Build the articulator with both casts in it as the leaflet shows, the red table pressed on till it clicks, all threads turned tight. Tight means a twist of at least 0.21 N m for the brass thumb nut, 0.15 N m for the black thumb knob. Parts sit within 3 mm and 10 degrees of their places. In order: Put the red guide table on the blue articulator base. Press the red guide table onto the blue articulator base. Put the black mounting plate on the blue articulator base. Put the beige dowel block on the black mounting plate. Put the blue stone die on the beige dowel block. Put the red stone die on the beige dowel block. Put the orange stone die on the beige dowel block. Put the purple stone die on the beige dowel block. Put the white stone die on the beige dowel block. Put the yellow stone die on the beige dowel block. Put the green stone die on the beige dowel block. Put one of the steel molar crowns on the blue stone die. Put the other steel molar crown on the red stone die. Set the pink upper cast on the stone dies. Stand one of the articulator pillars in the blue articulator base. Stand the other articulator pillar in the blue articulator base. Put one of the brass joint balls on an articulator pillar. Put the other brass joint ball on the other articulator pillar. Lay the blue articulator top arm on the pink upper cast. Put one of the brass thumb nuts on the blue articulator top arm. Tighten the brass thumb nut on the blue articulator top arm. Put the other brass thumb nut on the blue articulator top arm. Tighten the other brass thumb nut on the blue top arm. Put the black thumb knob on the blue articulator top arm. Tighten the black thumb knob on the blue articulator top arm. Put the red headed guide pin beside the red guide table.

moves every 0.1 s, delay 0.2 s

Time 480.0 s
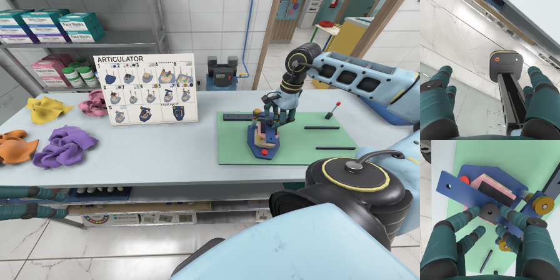C550 R563596353500600500467500595025t519479631i519521631m481517631r481485631e609543293 L414575264500600500584500554112t519566631i519434631m481434631r481566631e381533196 E467550

R500498499i500465480m500476485r500523485
R500496499t500524489i500464479m500477485r500523485
R500495498500502501500
R500496498500504501500
R500496497500513500500
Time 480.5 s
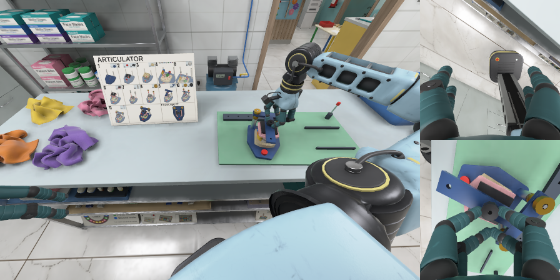C550 R563596353500600500467500595020t519482630i519518630m481506627r481496626e609543292 L414575264500600500584500554112t519566631i519434631m481434631r481566631e381533196 E467550

R500496495500525500500
R500496492500540500500
R499496490500554501500e503498493
R498496488500563501500e503500493
R496497488500568500500e502498495
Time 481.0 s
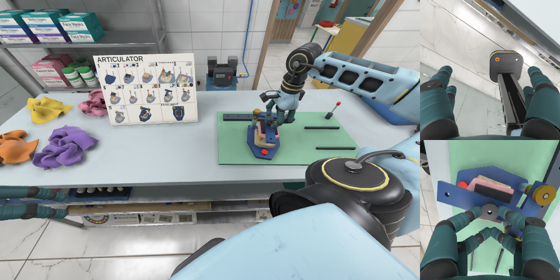C550 R563596352500600500501500600020t519482630i519518630m481506627r481496626e610542291 L414575264500600500584500554112t519566631i519434631m481434631r481566631e381533196 E467550

R493497489500569500500e501497497
R491497490500570500500e500497499
R490496492501570501500e499499501
R489496494500570501500
R488496497500570501500
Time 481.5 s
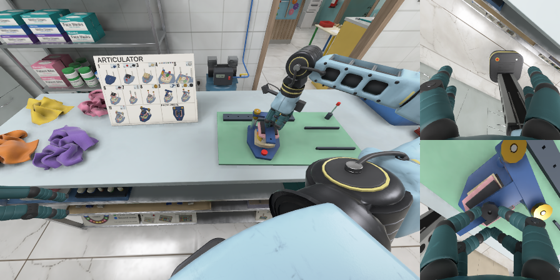C550 R561596348500600500585500552020t518482630i519518630m481506627r481496626e610541289 L414575264500600500584500554112t519566631i519434631m481434631r481566631e381533196 E467550

R488497499500570500500
R489497501501570500500
R490497503501570500500
R491497505501570500500
R492496507501570500500e496506511
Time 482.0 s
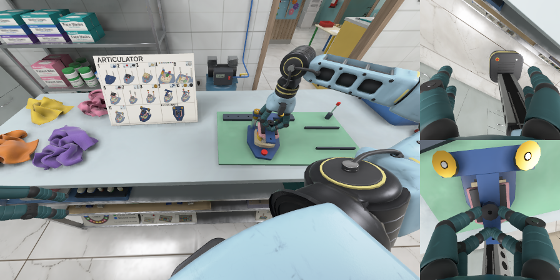C550 R556596348500600500588500452020t518482630i519518631m481506627r481496626e609541293 L414575264500600500584500554112t519566631i519434631m481434631r481566631e381533196 E467550

R494497508501570500500e496508511
R497496509501570500500
R499496509500570500500
R501497509500570500500
R504497508500570499500
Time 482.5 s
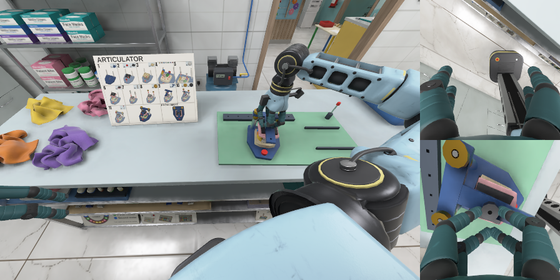C550 R554596351499600500503500400020t519482630i519518631m481506627r481496626e607543297 L414575264500600500584500554112t519566631i519434631m481434631r481566631e381533196 E467550

R506497507500570499500
R507497506500570499500
R509496504500570500500
R510496502500570500500e501500498
R510497500500570500500
